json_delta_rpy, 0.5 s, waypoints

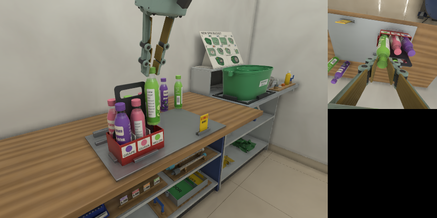R 351 -636 313, 35 0 -93, 0 100 0, 29. Camera -124 -317 383, 74 -57 -35, -62 -79 -3

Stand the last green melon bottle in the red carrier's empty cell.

{"arm": {"position": {"x": 5.7, "y": 2.8, "z": -51.1}, "grip": 0.13}}
